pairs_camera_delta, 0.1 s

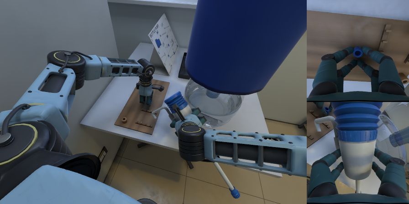R 134 70 555, 18 -13 97, 82 -53 -22, 63, tips 19 -40 131, 19 39 131, -19 38 131, -19 -39 131. L -37 -2 779, 0 67 74, -21 73 -65, 17, tips 19 16 130, 19 -17 130, -19 -8 131, -19 5 131. Base. Head 35 48. Camera 1312, 0 -67 -74

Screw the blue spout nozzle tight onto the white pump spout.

R: position x=+1 y=+0 z=-14 rotation rx=-1.1 ry=-0.4 rz=+0.3 grip=-15 thumb thumb_x=+0 thumb_y=+35 thumb_z=-10 index index_x=+3 index_y=-53 index_z=-22 middle middle_x=+3 middle_y=-52 middle_z=-22 ring ring_x=+3 ring_y=+53 ring_z=-22 | L: position x=+0 y=-6 z=-6 grip=-1 thumb thumb_x=+0 thumb_y=+1 thumb_z=+1 index index_x=+0 index_y=-1 index_z=+1 middle middle_x=+0 middle_y=+4 middle_z=+0 ring ring_x=+0 ring_y=-1 ring_z=+0 | base forward=+0 left=+0 turn_left=+0.0
